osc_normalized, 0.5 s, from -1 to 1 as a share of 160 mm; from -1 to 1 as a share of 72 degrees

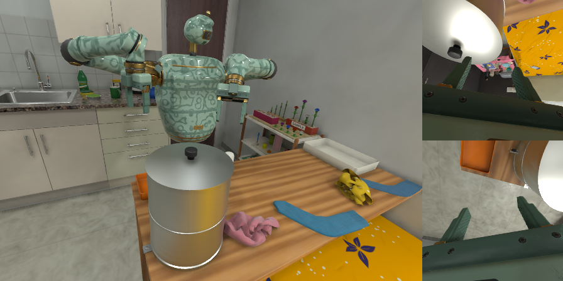R 346 -347 1345, -1 0 -100, 90 44 -1, 83. L 550 -76 1343, 48 -33 -81, 59 80 2, 72. Base. Camera 1084 -448 1554, -79 45 -42, 46 88 8

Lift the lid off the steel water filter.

[0.000, -0.001, -0.001, -0.006, -0.008, -0.718, -0.51, 0.107, -0.706, -0.149, -0.091, -0.105, -0.135, -0.31, 0.000, 0.000, 0.000]
